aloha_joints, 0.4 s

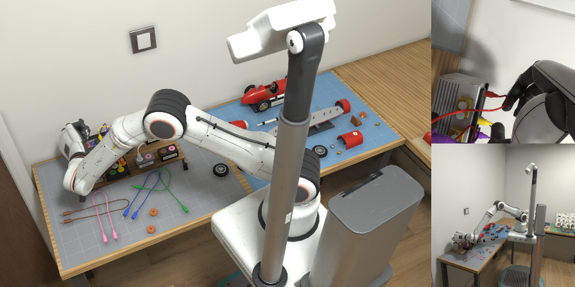R joints -48 57 84 100 -77 -87, 716 329 127, 52 -77 -38, 85 51 13, 13, tips 28 41 156, 25 89 156, 9 62 105, -14 57 94, -30 55 84. Torso joints 579. Base. Camera -462 567 1269, 58 -36 -73, -54 -84 -1
[-0.829, 1.002, 1.466, 1.749, -1.339, -1.522, 0.10, 0.028, 0.041, 0.156, 0.025, 0.089, 0.156, 0.009, 0.062, 0.105, -0.014, 0.057, 0.094, -0.030, 0.055, 0.084, 0.579, 0.000, 0.000, 0.000]

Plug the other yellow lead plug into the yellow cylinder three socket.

[-0.812, 0.757, 1.911, 1.221, -1.276, -1.041, 0.07, 0.025, 0.045, 0.155, 0.025, 0.089, 0.156, 0.009, 0.062, 0.105, -0.014, 0.057, 0.093, -0.030, 0.055, 0.084, 0.579, 0.000, 0.000, 0.000]
